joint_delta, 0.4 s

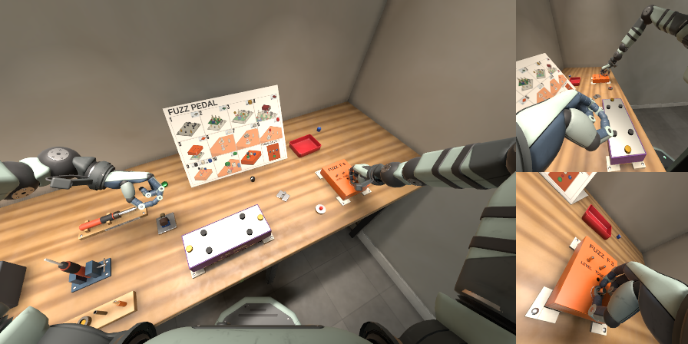R joints 125 34 -1 96 -5 7 -39, 551 -355 45, 0 -1 -100, 100 9 0, 8, tips 13 25 91, 16 54 92, 5 38 60, -8 35 54. L joints 153 41 -21 110 -45 -58 -32, 356 242 232, -56 -51 -66, -66 75 -1, 0, tips 14 -34 90, 16 -42 92, 5 -37 56, -8 -35 50. Torso joints 739. Base. Head 0 52. Camera 129 0 646, 62 0 -78, 0 -100 0

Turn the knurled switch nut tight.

R499500500501500501500506t502497500i499505500m500500500r500500499 L500500500500500500500500t501497498i501503498m500500500r500500500 B500500500 E500500
